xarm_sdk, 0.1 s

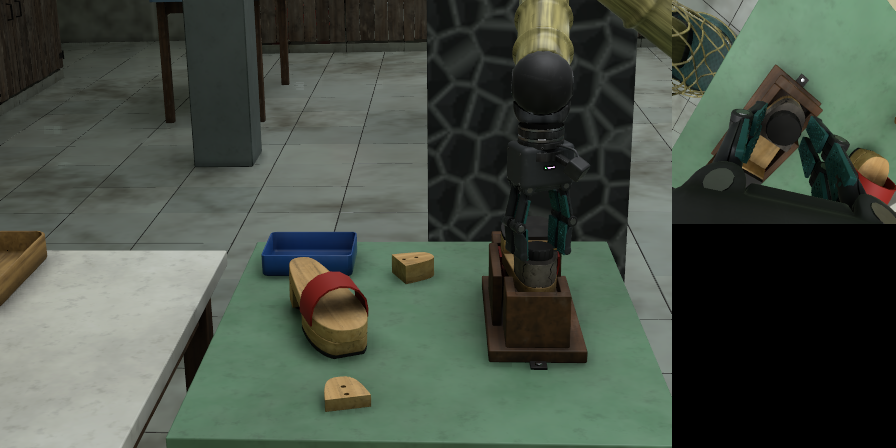R 598 158 166, 0 -1 -100, 97 26 -1, 54. Camera 930 1662 704, -3 -95 -31, -100 4 -3
arm.set_servo_cartesian([598.0, 158.4, 166.0, -179.7, 0.6, 104.9])
arm.set_gripper_position(409)

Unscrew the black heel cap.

arm.set_servo_cartesian([598.2, 158.2, 166.9, -179.6, 0.6, 106.4])
arm.set_gripper_position(249)
